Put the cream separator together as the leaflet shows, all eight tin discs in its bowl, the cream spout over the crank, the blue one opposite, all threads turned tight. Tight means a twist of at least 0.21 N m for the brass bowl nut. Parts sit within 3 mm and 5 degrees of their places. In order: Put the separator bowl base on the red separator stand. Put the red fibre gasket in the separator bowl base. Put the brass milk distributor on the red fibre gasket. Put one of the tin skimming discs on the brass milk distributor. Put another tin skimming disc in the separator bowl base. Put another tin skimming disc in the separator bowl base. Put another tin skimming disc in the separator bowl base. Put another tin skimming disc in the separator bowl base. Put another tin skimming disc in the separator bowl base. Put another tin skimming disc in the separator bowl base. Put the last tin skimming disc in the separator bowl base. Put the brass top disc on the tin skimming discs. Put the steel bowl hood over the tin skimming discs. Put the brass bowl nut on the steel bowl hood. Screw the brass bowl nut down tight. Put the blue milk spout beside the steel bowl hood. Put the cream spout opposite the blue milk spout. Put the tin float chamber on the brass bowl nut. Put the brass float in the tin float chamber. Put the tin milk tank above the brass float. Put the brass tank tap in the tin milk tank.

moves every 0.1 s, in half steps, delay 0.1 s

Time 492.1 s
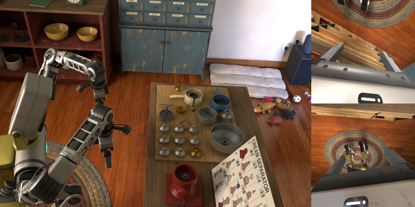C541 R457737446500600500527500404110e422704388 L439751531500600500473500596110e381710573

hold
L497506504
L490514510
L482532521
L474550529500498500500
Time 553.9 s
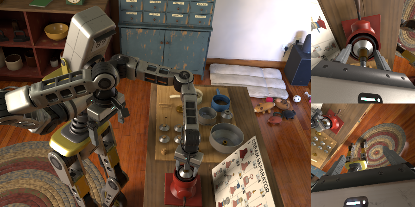C541 R467676419500600500443500418110e399644409 L540775457500600500409500542068e535704528

L500468541500498500500
L500482570500494500500
L499502594500494500500
L501514605500494500500
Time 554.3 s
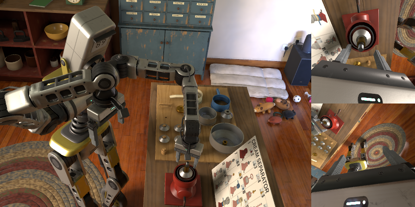C541 R466676419500600500443500418110e399644409 L540769466500600500408500540068e538701537

L499522609501492502500
L499528609501492502500
L499532609501492502500
L500534608500492500500
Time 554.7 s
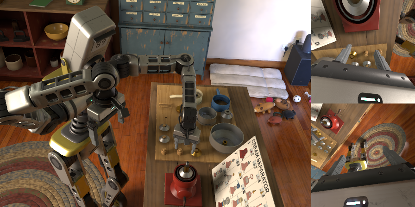C541 R466676419500600500443500418110e399644409 L540773489500600499406500535068e537702559

L500536608500492500500e469504595
L501536605501492502500
L498540602503492500500
L498546599502494499500
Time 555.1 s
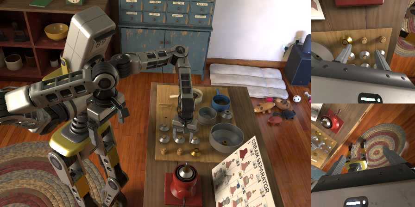C541 R466676419500600500443500418110e399644409 L540781512500600499404500529068e531703580

L500550585500496500500
L501554561500496500500
L502550534
L501540514
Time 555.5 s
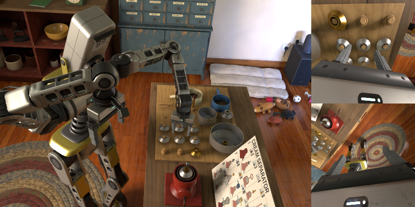C541 R466676419500600500443500418110e399644409 L540791530500600499403500526068e523705593

L500524503
hold
L500502500
hold
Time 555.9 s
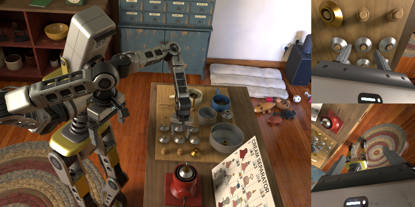C541 R466676419500600500443500418110e399644409 L540797531500600500403500525068e523707592

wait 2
L500510500
L500520500
L500530500
L500532500
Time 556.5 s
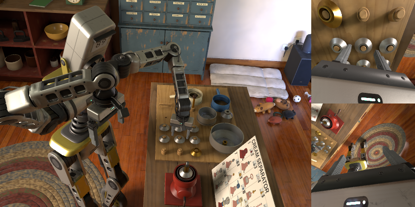C541 R466676419500600500443500418110e399644409 L540799532500600500403500525068e524708592

L500526500
L500518500
hold
hold
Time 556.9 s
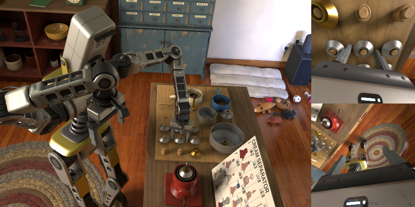C541 R466676419500600500443500418110e399643409 L540805532500600500403500525068e525709589

L502500499
L500500500500500500486
hold
L500500500
hold
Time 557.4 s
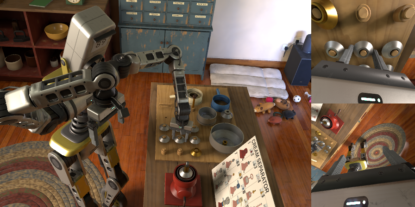C541 R466676419500600500443500418110e399644409 L540805531500600500403500525056e525710589

hold
hold
L500488500
L500472500
L499450498
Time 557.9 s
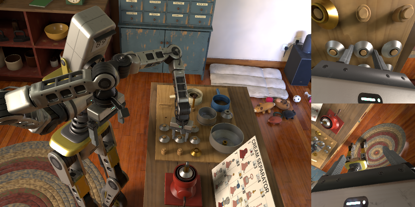C541 R467676419500600500443500418110e399644409 L540803531500600500403500525056e525709590

L501430494
L501412479e495474512
L500404462e506474495
L500410440e523476471
